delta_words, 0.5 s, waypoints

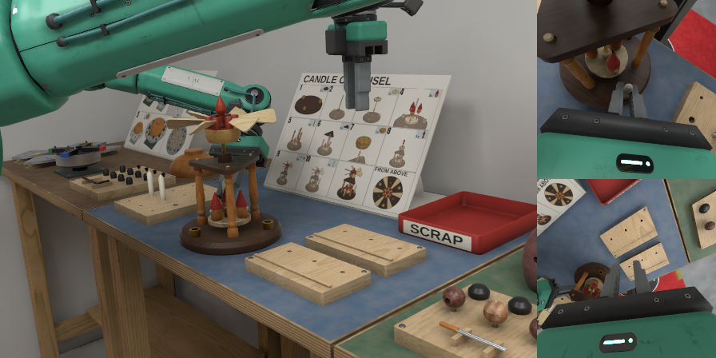R 133 110 899, 0 100 0, 32 0 -95, 22. L -101 297 1088, -30 73 -61, -90 0 44, 11. Base. Camera 362, -1 24 97, 100 6 0

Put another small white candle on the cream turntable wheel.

R right 0 L down 2 tipaway 0 open 14 B500500500
